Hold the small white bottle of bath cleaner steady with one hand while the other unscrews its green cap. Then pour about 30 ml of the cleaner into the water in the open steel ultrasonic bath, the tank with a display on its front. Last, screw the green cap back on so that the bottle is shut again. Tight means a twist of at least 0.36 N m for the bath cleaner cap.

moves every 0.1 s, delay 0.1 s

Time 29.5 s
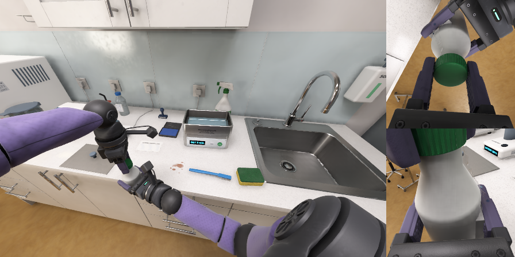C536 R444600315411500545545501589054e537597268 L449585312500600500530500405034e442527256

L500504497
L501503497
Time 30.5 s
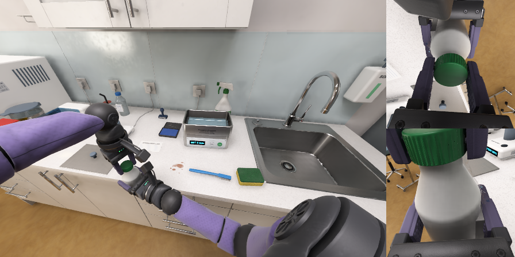C536 R444601315411500545545500589054e536598268 L449587312500600500438500421034e441529257

R500499498500500500500 L500500498500550500500
L501500498501549500500e501503501
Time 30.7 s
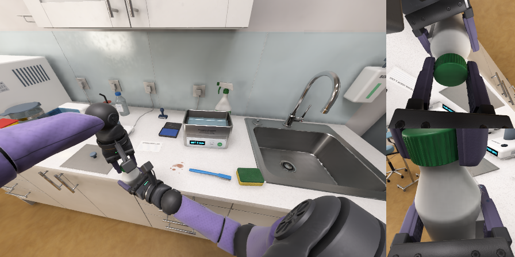C536 R444601315411500545545500589054e536598268 L449587312500600499413499450034e441531257

R500498498 L501500497501549500500
L501499498500549500500
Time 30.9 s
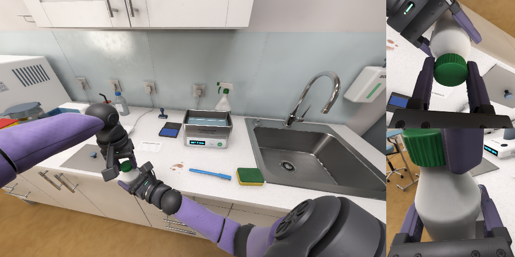C536 R444600315411500545545500589054e536597268 L449587312499600500401499485034e441531256

L500500498500550499500
L500500498500550499500e501505500
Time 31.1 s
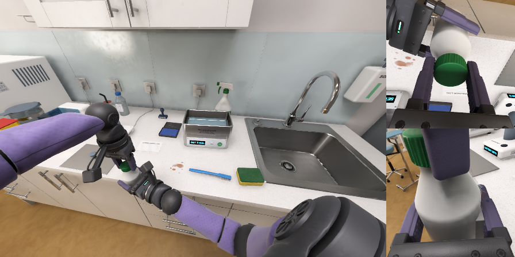C536 R444600315411500545545500589054e536598268 L449587312499600499403500523034e440532256

L500500498501549500500
L501500498501549500500
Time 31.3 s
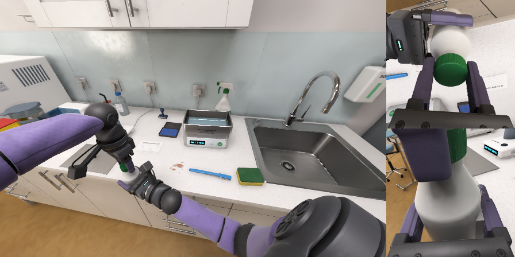C536 R444600315411501545545500589054e537597268 L449587312500600500418500558034e440532256

L501500497500550500500e502504502
L501500497500549500500
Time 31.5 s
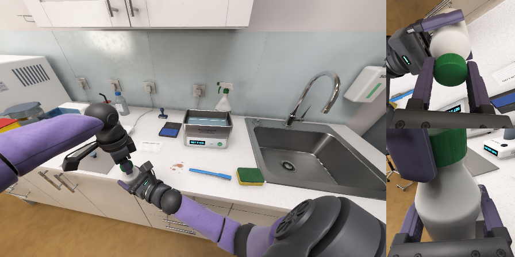C536 R444600315411500545545500589054e537598268 L449587312500600500445500584034e440533256

L501500498500549500500
L500500498500550499500
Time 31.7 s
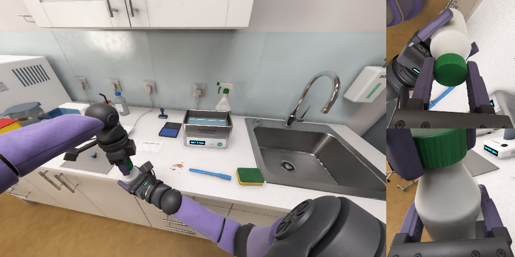C536 R444600315411500545545500589054e536598268 L449587312499600500480500598034e440533256

L500500498500550499500e501503501
L500500498500549500500
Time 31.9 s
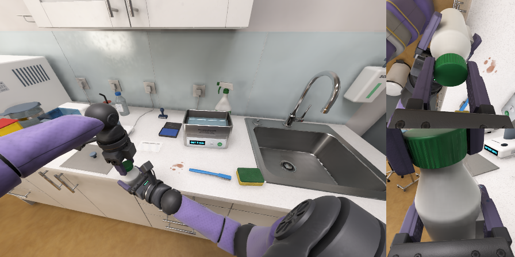C536 R444600315411501545545501589054e536598268 L449587312500600500518500598034e440534256

L501500497500549500500
L501500497500549500500
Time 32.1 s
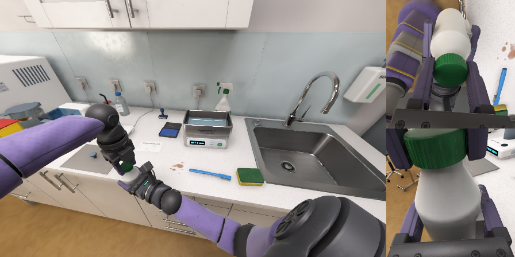C536 R444601315411500545545501589054e536598268 L449588312500600500553501585034e440535256

L501500498500548500500e502501501
L500500498500543500500
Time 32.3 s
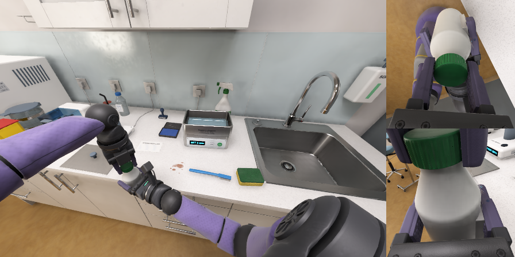C536 R444601315411500545545501589054e536598268 L449588312500600500580500560034e439535256

L500500498500538500500
L500500497500533500500
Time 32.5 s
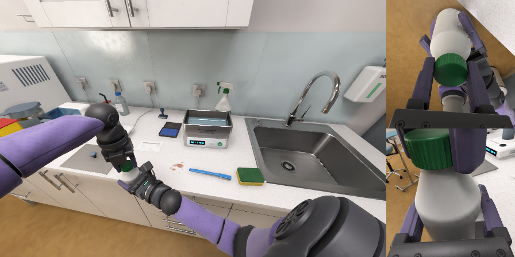C536 R444600315411500546546501589054e536598267 L449587312500600500594500534034e440535256

L500500497500527500500
L500499497500518500500
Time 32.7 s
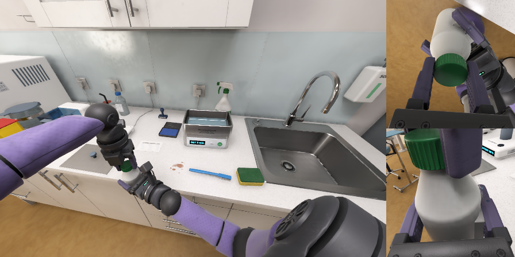C536 R444600315412500548548500588054e536598266 L449587312500600500599500514034e439535256

hold
R500499498500495500504
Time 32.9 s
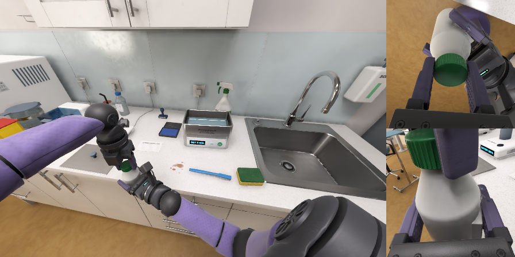C536 R444600315412500548548500588055e535598266 L449587312500600500600500505034e439535256

hold
L501500497
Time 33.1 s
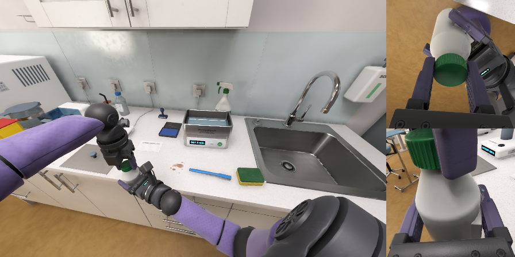C536 R444600315412500547547500588055e536598267 L449587312500600500600500505034e439535256

R499499497
hold
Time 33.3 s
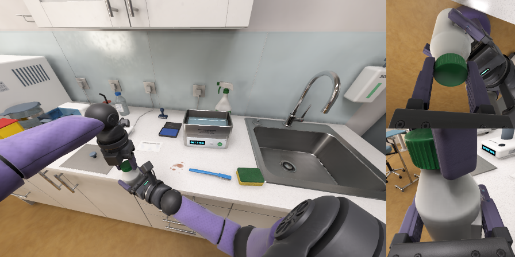C536 R444600315411500546546500589055e536598267 L449587312500600500600500505034e439536256

hold
hold
